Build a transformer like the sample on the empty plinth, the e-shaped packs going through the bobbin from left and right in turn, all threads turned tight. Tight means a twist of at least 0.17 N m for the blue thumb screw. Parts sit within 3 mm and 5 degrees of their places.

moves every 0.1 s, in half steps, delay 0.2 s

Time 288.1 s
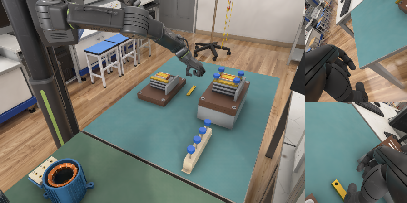C536 R548643488501600503597500477016t514520591i514559591m505537563r492534556l483533550e481562442 L488615589500600500404500528016t514480590i514441592m505464562r492466555l482467550e404554635

R501548504497530500500
R499538501e491548534
hold
R497510497500504500500
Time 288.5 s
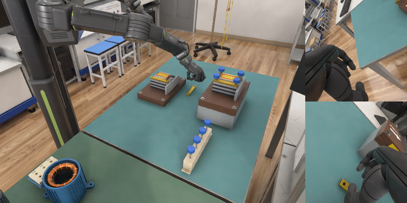C536 R549651490500600500589500454016t514520591i514559591m505537563r492534556l483533550e481570453 L488615589500600500404500528016t514480590i514441592m505464562r492466555l482467550e404554635

hold
hold
hold
R499506499
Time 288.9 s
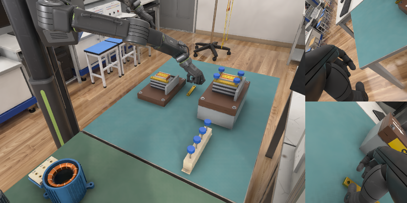C536 R549654490500600500587500451016t514520591i514559591m505537563r492534556l483533550e480574454 L488615589500600500404500528016t514480590i514441592m505464562r492466555l482467550e404554635

R499514499
R497524500
R496528499
R497528497
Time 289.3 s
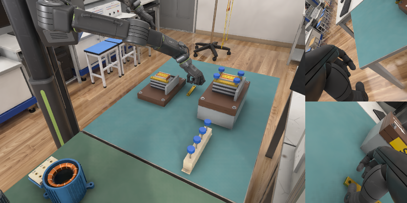C536 R549656490500600500587500451016t514520591i514559591m505537563r492534556l483533550e480574455 L488615589500600500404500528016t514480590i514441592m505464562r492466555l482467550e403554635

R497524497
hold
R499508499
hold
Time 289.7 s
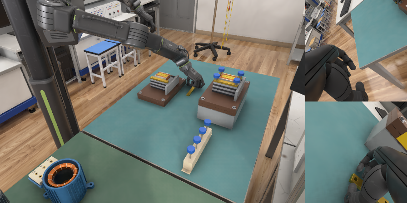C536 R549660490500600500587500451016t514520591i514559591m505537563r492534556l483533550e479578457 L488615589500600500404500528016t514480590i514441592m505464562r492466555l482467550e404554635

R499502499500498500500i500500501
hold
hold
R497502497500500500500
Rt501505500i500496501
